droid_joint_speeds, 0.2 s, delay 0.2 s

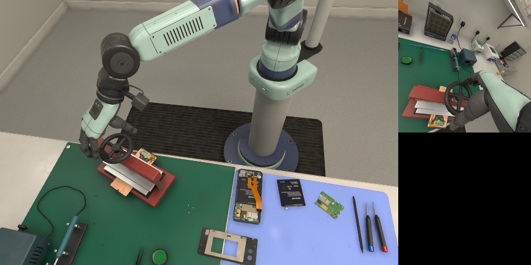R joints -33 42 -47 68 42 48 -23, 709 97 199, -2 -1 -100, 99 12 -2, 96, tips 15 -12 123, 20 107 124, 4 105 126, -12 105 122, -28 104 102. Camera 671 524 742, -24 -50 -83, -83 55 -9

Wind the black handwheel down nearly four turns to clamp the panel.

[0.68, 0.61, 0.61, -1.16, 0.09, 1.48, -1.51, 0.00, 0.000, 0.000, 0.000, 0.005, -0.004, -0.001, 0.000, 0.000, 0.000, 0.000, 0.000, 0.000, 0.000, 0.000, 0.000]
